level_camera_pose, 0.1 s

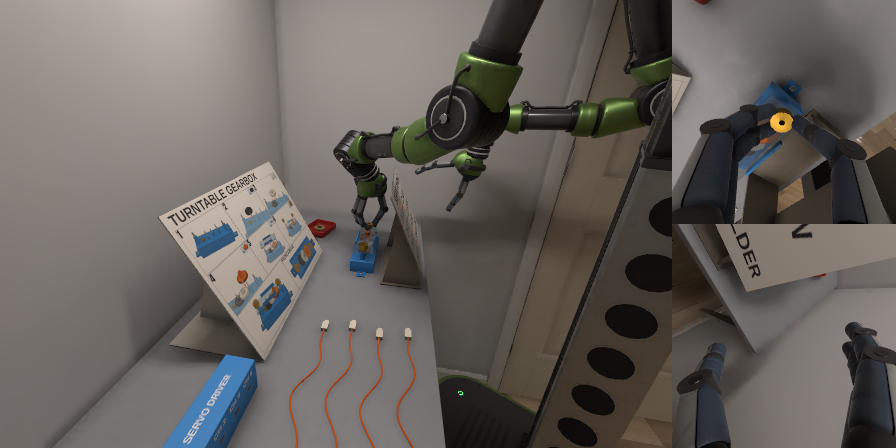R 311 271 921, -63 71 31, -63 -71 32, 126, tips 0 -75 146, 12 74 147, -12 74 147. L 106 362 854, 0 100 0, 91 0 41, 14, tips 0 16 145, 12 -17 146, -12 -15 146. Base. Camera 443, 0 39 92, 100 -1 0
R578568480437571531437429532126t500500500i500500500m500500500 L526590464500600500591500541014t500500500i500500500m500500500 B500500500

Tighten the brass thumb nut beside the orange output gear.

L526590463500600501599500489000t500486494i500511496m500510496
